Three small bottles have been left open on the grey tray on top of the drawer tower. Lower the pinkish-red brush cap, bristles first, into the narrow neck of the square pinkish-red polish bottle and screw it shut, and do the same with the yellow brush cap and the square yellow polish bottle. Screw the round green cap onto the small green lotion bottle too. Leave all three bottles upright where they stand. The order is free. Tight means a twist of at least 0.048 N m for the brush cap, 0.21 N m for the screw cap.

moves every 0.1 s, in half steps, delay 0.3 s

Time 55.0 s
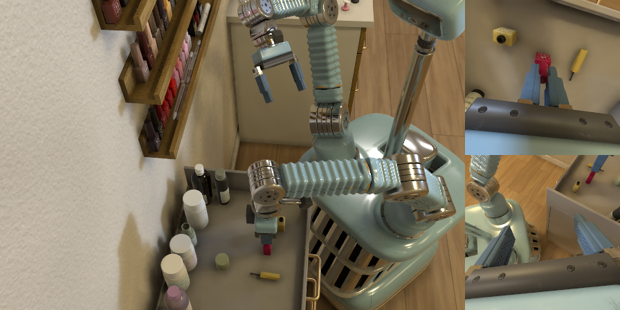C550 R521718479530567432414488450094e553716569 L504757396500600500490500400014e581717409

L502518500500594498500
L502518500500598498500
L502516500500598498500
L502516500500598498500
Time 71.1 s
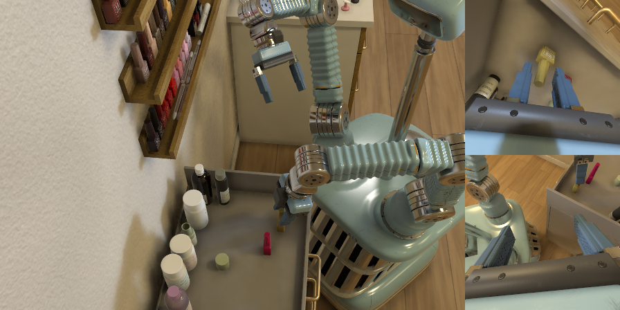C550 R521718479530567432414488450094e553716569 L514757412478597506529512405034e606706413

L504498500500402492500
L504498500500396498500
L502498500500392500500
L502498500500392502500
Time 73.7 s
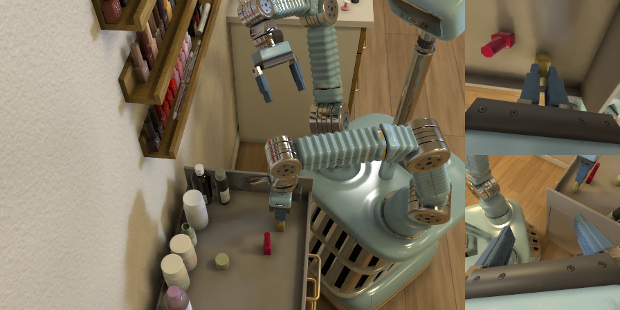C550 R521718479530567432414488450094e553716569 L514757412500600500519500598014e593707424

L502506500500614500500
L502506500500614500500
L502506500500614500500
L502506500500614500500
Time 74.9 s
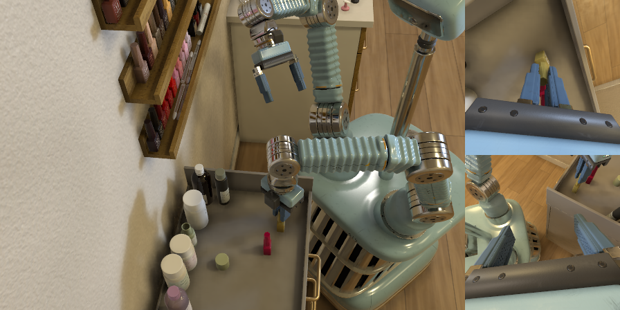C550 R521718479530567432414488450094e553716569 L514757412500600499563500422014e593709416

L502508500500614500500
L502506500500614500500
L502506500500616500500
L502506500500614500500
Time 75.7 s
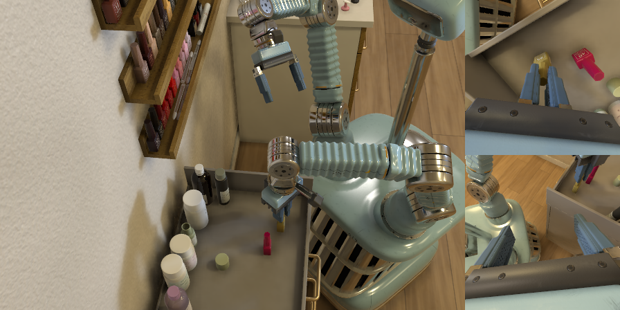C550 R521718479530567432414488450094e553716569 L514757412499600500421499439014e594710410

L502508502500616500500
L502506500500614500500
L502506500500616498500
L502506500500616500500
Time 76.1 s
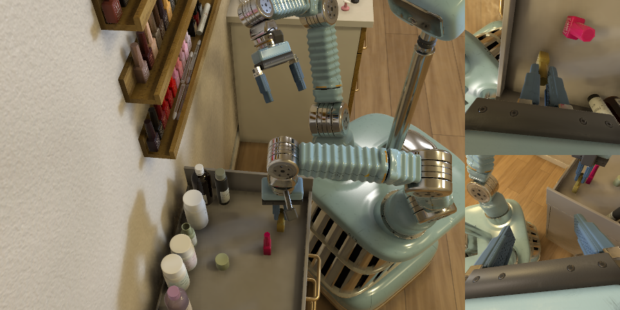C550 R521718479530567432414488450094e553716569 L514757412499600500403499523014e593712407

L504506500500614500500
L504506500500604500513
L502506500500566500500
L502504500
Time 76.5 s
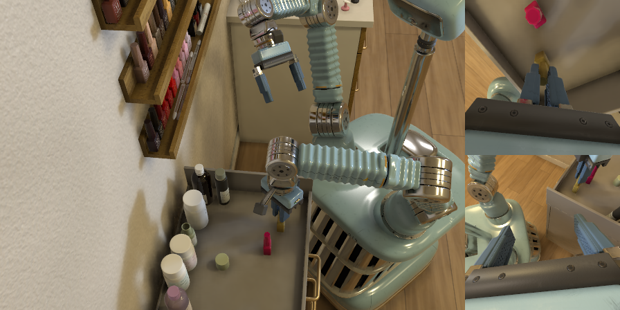C550 R521718479530567432414488450094e553716569 L514757412499600500449500586014e592713404

L502496500500504500500
L502490500500492500500
L502488500500454500500
L502488502500416500500
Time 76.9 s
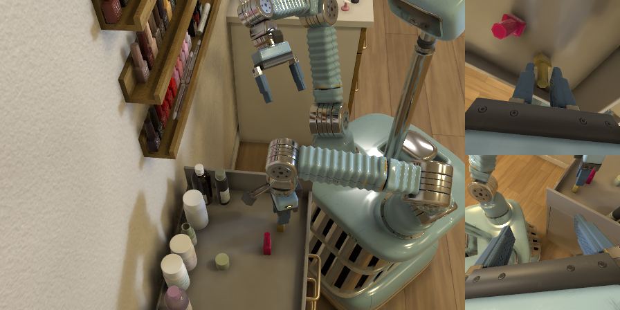C550 R521718479530567432414488450094e553716569 L514758412500600500476500597027e592714403

L502492500500396500500
L502496500500392500500
L502498500500390500500
L502498500500390500500
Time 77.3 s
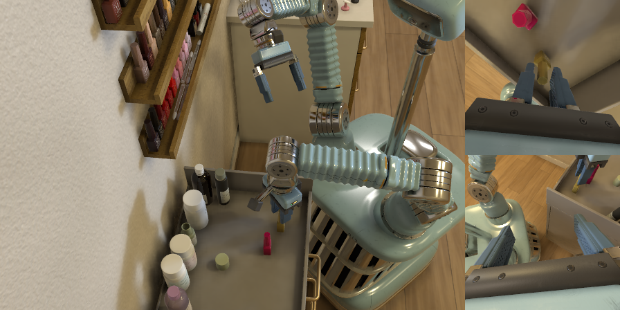C550 R521718479530567432414488450094e553716569 L514757412500600500434500575027e592713405

L502498500500392500500
L502496500500392500500
L502496500500392500500
L502496500500390500500
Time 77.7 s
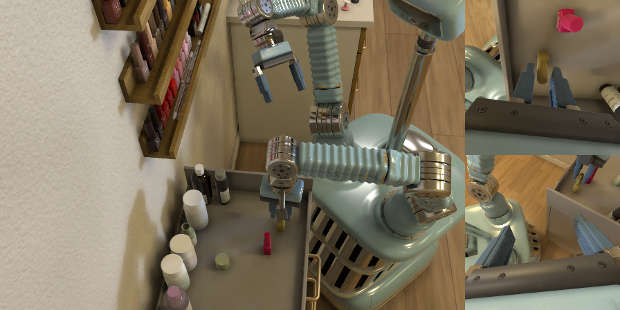C550 R521718479530567432414488450094e553716569 L514757412500600500401500516027e593712407

L502498500500390500500
L502498500500392500500
L502498500500392500500
L502498500500402502473
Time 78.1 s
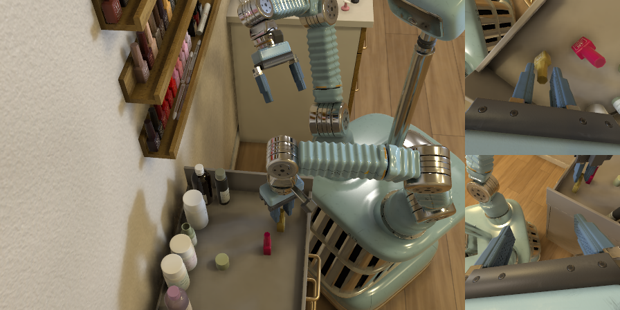C550 R521718479530567432414488450094e553716569 L514757412500600500424500435027e593711410

L502498500500438502500
L504496500500476500500
hold
L502500500
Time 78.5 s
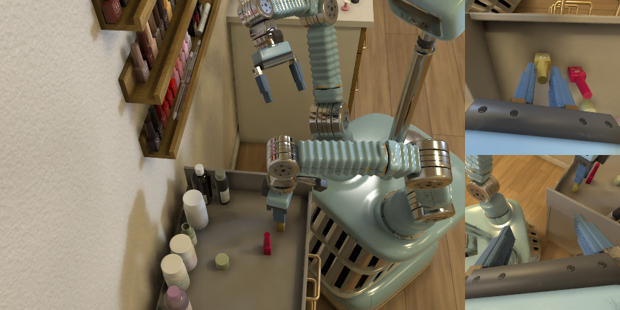C550 R521718479530567432414488450094e553716569 L514757412499600500474500403017e593710412

L502504500
L502508500
hold
hold
hold
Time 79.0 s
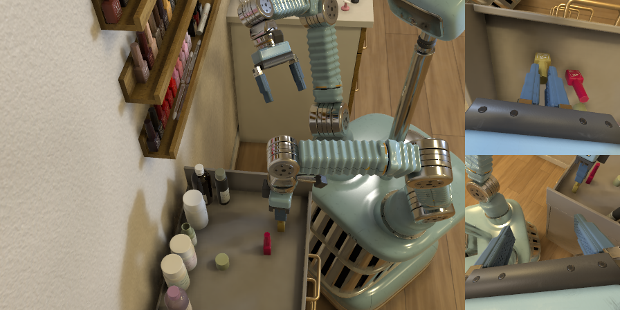C550 R521718479530567432414488450094e553716569 L514757412500600500479500402014e593709413

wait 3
L502512498
L502514498500508500500
L502516498500542500500
L502516498500576498500
L500516498500592498500
L502516498500596498500
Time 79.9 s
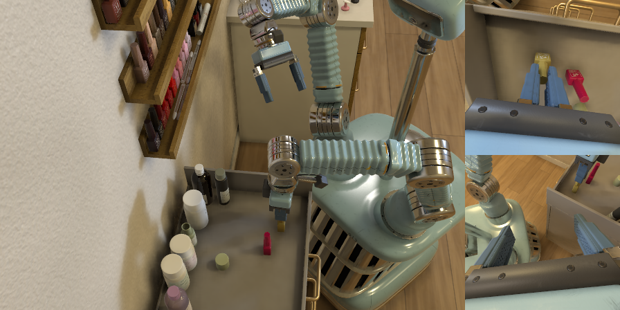C550 R521718479530567432414488450094e553716569 L514757412499600500474499403014e594709412

L502516498500598498500
L502516498498598498500
L500518498498598498500
L500516498498598498500
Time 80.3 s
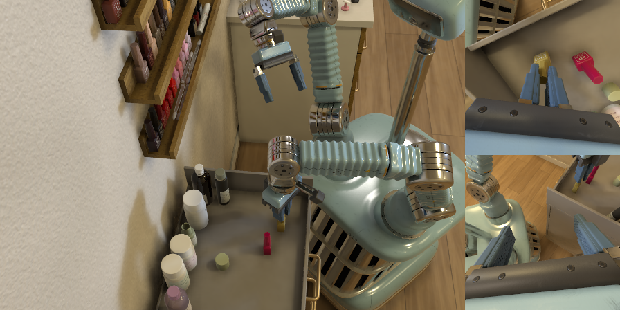C550 R521718479530567432414488450094e553716569 L514757412499600500428499431014e593710411

L500516498500598498500
L500518498500594498500
L500516498500576500500
L500516498500560500500
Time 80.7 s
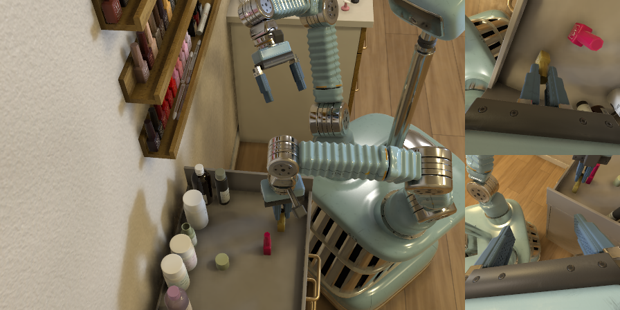C550 R521718479530567432414488450094e553716569 L514757413500600499400500491014e593711408

L500516498500554500500
L500518498498552498500
L500516498498550498500
L500516498500544498500
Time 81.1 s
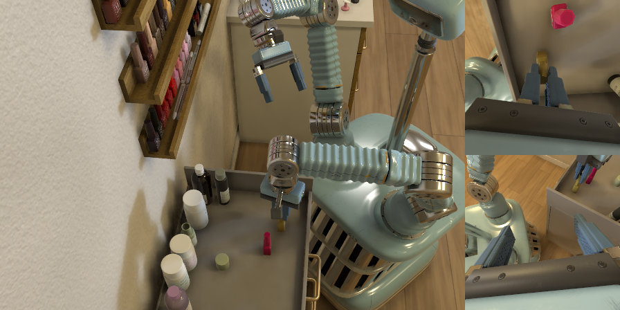C550 R521718479530567432414488450094e553716569 L514757413499600500410500544014e593712406

L500516498502534500500
L502498500500490500500
hold
hold
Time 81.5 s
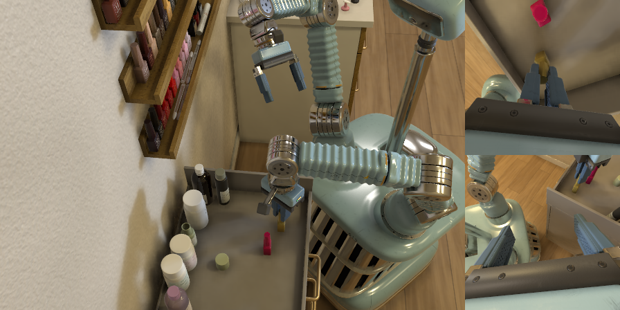C550 R521718479530567432414488450094e553716569 L514757412500600499430501571014e593713405

hold
hold
L502498500500500500518
L502496500
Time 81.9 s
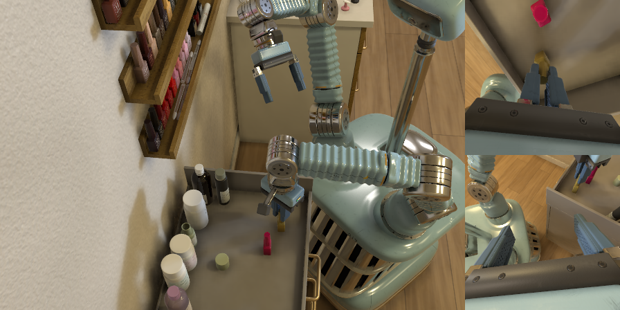C550 R521718479530567432414488450094e553716569 L514757413500600499427501568014e593713406

hold
hold
L502494500
L502486500
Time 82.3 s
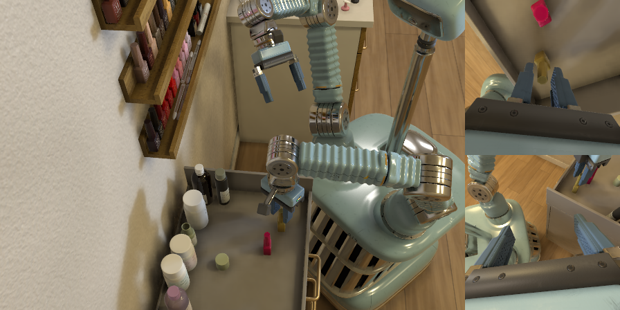C550 R521718479530567432414488450094e553716569 L514757412500600499427501568032e593713406

L500474498500498502500
L496462498500490504500
L488452496500476508500
L478450495500458512500
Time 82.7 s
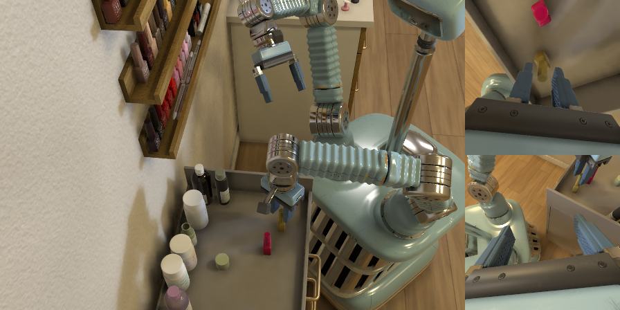C550 R521718479530567432414488450094e553716569 L514755412500600499427501568032e592713406

L468452493503442518500
L458462491507428522500
L452470490511418526500
L450476488513414528500
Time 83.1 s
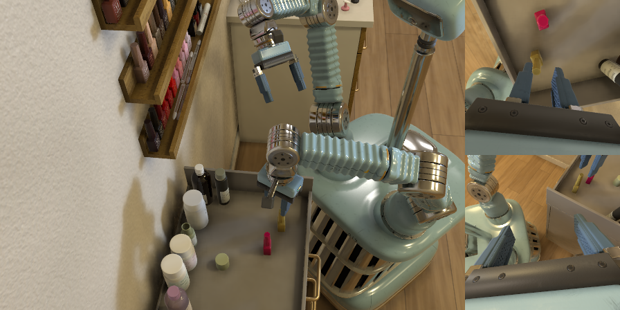C550 R521718479530567432414488450094e553716569 L510746412494600499414495551032e591713408

L450476490517414529500
L450480490523414529500
L450486488527414529500
L452496488529418529500
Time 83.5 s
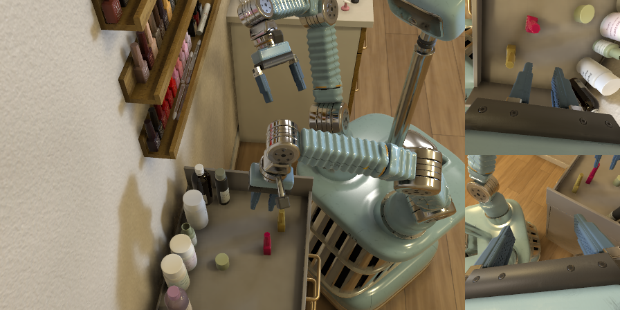C550 R521718479530567432414488450094e553716569 L499740409475597498404475488032e588712410

L452502488533418529500
L450506490539420529500
L450508490541422531500
L450512490543426529500
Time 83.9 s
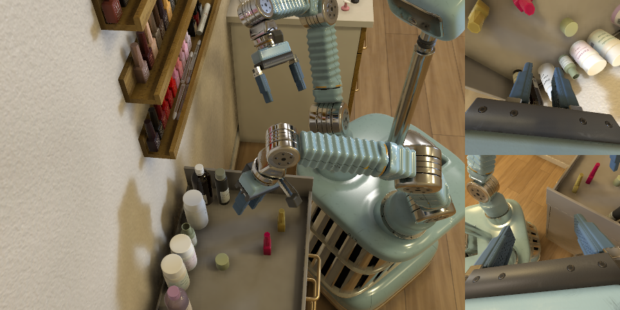C550 R521718479530567432414488450094e553716569 L488739407457590497435467431032e589712411

L452514490543434527497
L448518490537448523500
L448520492529462517500
L452522496518476511500
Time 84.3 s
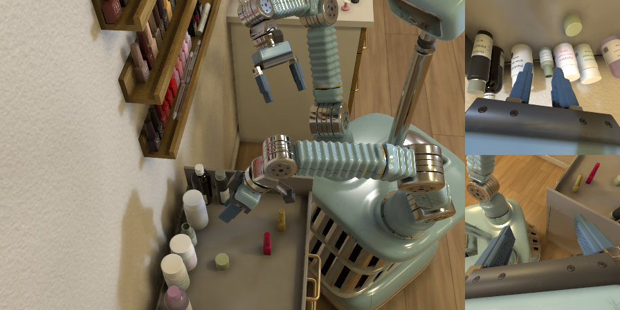C550 R521718479530567432414488450094e553716569 L477742405443582497484485402032e589712411

L462520495510488508500
L474514499
L484508499
hold
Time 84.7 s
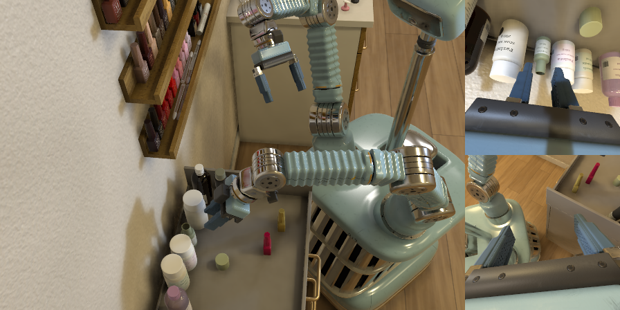C550 R521718479530567432414488450094e553716570 L468747404437577496504499400029e585714411

hold
hold
L498502500
L494508498
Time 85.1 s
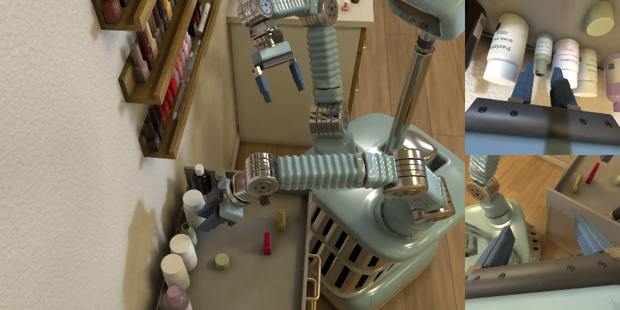C550 R521718479530567432414488450094e553716570 L465748404436577497505500400029e581715411

L486516498
L480522499500498500500
L476522499
L476516499
L478508499
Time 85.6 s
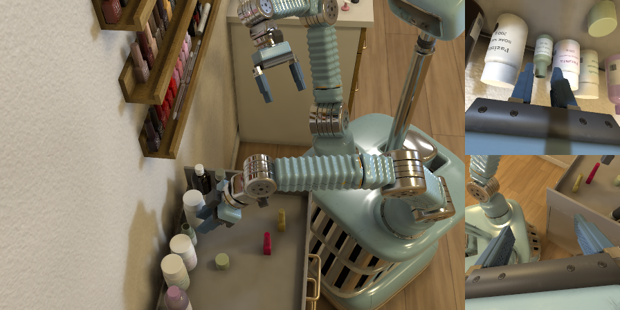C550 R521718479530567432414488450094e553716570 L463750404436577497505500400029e580716411

L482502499
L486498498
L492498498
hold
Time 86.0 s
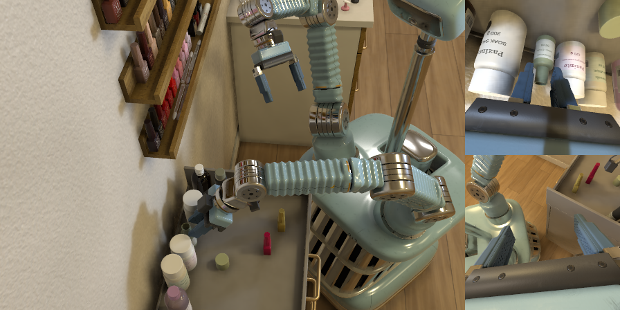C550 R521718479530567432414488450094e553716570 L458755404436577496506500400029e575719412

hold
L502496500500500500471
hold
hold
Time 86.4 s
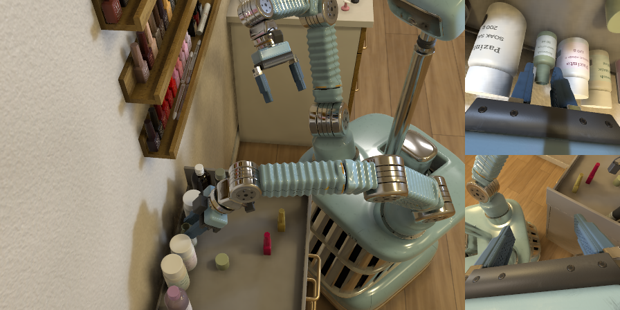C550 R521718479530567432414488450094e553716570 L455755403436577496506500400029e572721412

hold
hold
L504494500
L506490500
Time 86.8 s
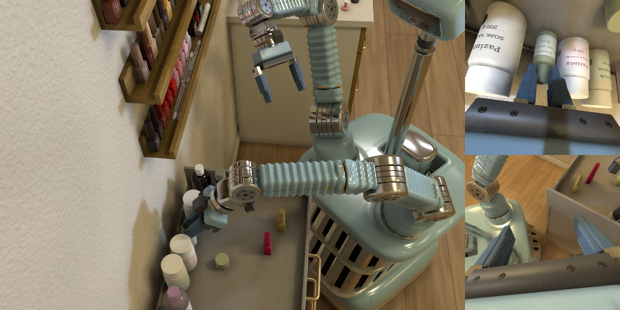C550 R521718479530567432414488450094e553716570 L455755403436577496506500400021e572721412

L514484500
L524476501
L540470501500500502500
R502498498 L552464502
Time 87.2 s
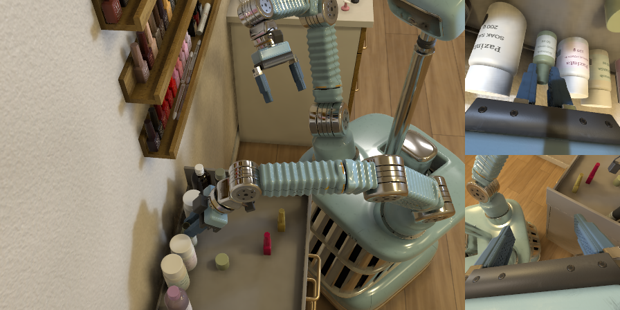C550 R521718479530567432414488450094e553716570 L456754403436577496506500400021e573721412

R502500490498500500500 L566458498500500504500
R499502480494498498494 L576454495498500504500
R497506464490496496500 L584450493498500506500
R492510446486496494493 L588446491498500508500
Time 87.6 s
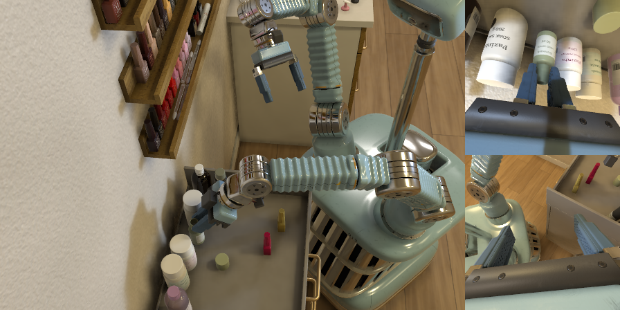C550 R521718479530567432414488450094e553716569 L462749404435576496506500400021e579716412

R490516428480496495500 L590444489498500508500
R487520416476494493493 L592442489498502510500
R485520410474494493500 L592446499498502510500
R485520408474494493494 L592452511498500510500
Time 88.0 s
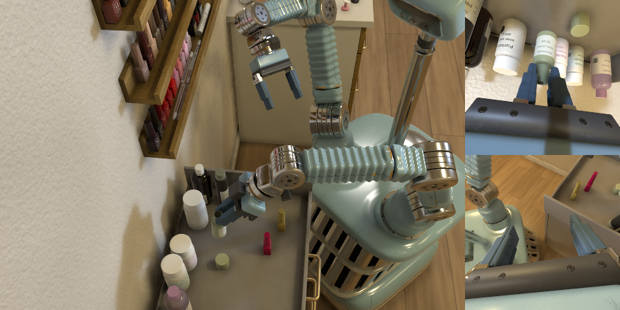C550 R520720472534561429415487449081e551715567 L478740402432573495506499400021e598709411

R485520408474496493500 L589462527498500510500
R487520410474496493495 L585468539498500510500
R489520412476496493500 L584476551496500510500
R495520414478498495497 L582480559496500510500
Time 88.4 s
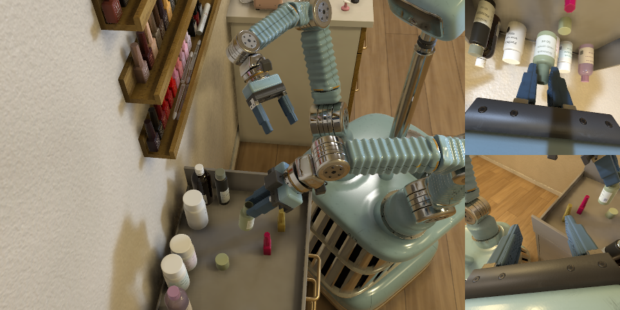C550 R516725452541545420417482447068e544711557 L499729402426567494506498400021e624705413

R502518426482498497500 L572484556498500510500
R506514440486500496500 L560486546500500508500
R509510456 L543488535500500506500
R511504474 L527492523
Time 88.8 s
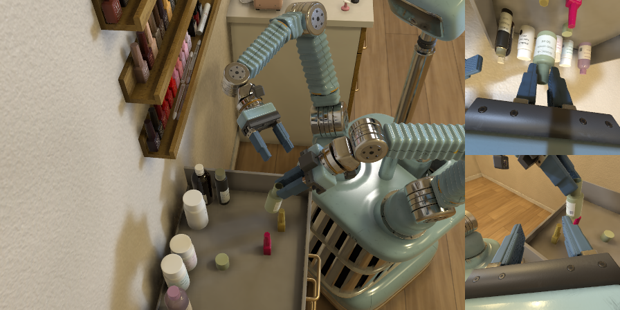C550 R514729437544531416418478448060e540708547 L514725411421561493506496400021e638706417

R508500488 L512494512
hold
hold
hold
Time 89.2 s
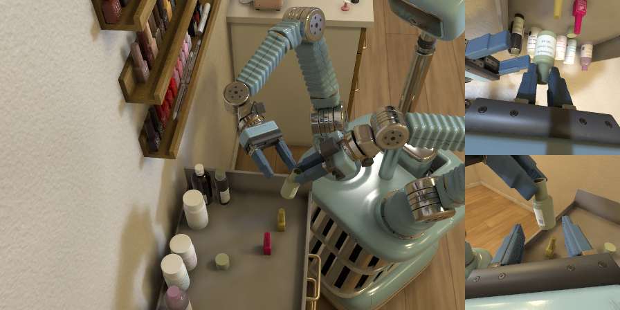C550 R515732427545525414417476449060e538706539 L523723418419558493506496400021e649708419

hold
hold
R502496502 L502498502
hold
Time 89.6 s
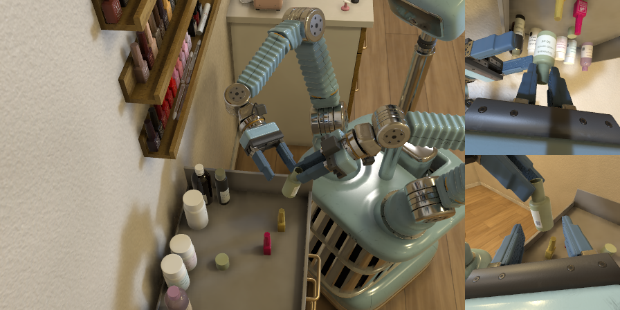C550 R516732426545525414417476449060e538706539 L524723419419558493506496400021e649708419

R502496502
R502496502
hold
hold
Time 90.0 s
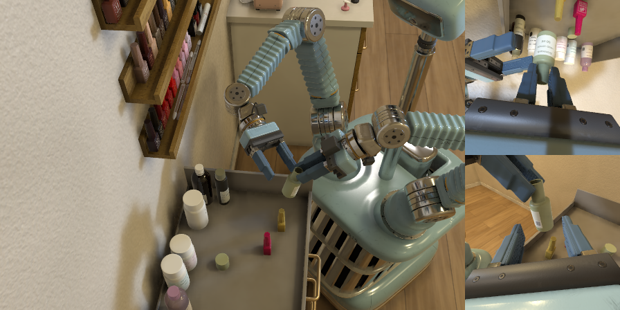C550 R516732426545525414417476449060e538706539 L524723419419558493506496400021e649708420

hold
hold
hold
hold
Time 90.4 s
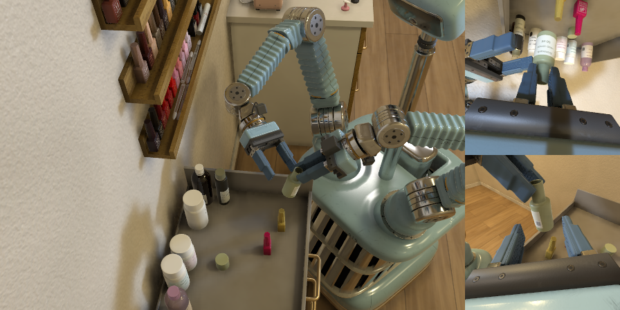C550 R516732426545525414417476449060e538706540 L524723419419558493506496400021e649708420

hold
hold
hold
hold
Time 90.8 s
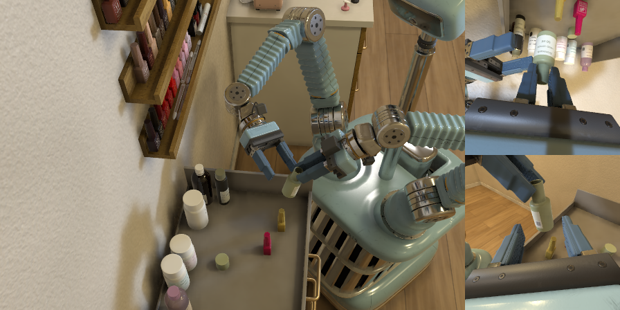C550 R516732426545525414417476449060e538706540 L524723419419558493506496400021e649708420

hold
hold
hold
hold
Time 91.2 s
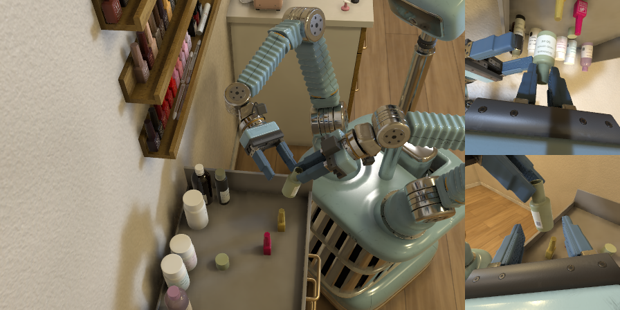C550 R516732426545525414417476449060e538706540 L524723419419558493506496400021e649708420

hold
hold
hold
hold
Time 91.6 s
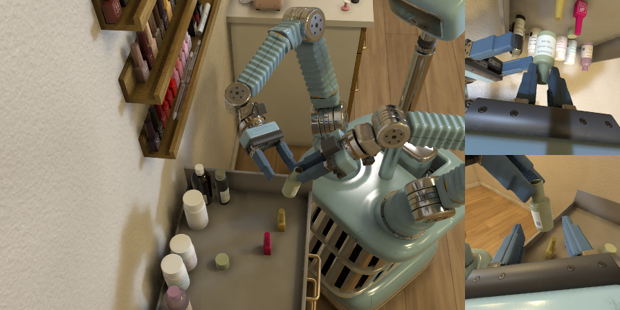C550 R516732426545525414417476449060e538706540 L524723419419558493506496400021e649708420

R506500494
R511502484
R519506469500498500500
R523510461498498500500
